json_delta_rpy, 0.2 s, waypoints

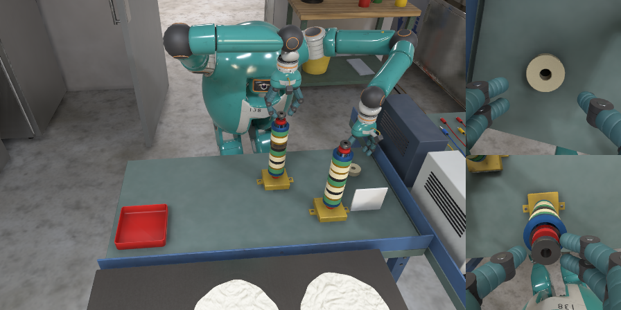R 414 -70 303, 0 0 -100, -28 -96 0, 33, tips 0 -26 145, 12 24 147, -12 24 147. L 461 228 85, 0 0 -100, 2 -100 0, 68, tips 0 43 145, 12 -42 147, -12 -42 147. Base. Camera 1254 -534 913, -73 26 -64, 34 94 -1

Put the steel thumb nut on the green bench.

{"right": {"position": {"x": 1.0, "y": -0.8, "z": -0.8}, "rotation": {"roll": 0.1, "pitch": 0.1, "yaw": -29.4}, "thumb": {"thumb_x": 0.0, "thumb_y": 0.5, "thumb_z": -0.1}, "index": {"index_x": 0.0, "index_y": 0.4, "index_z": 0.0}, "middle": {"middle_x": 0.0, "middle_y": -0.4, "middle_z": -0.1}}, "left": {"position": {"x": -0.3, "y": 0.0, "z": -0.6}, "thumb": {"thumb_x": 0.0, "thumb_y": 0.0, "thumb_z": -0.1}, "index": {"index_x": 0.0, "index_y": -0.3, "index_z": 0.1}, "middle": {"middle_x": 0.0, "middle_y": -0.3, "middle_z": 0.1}}}
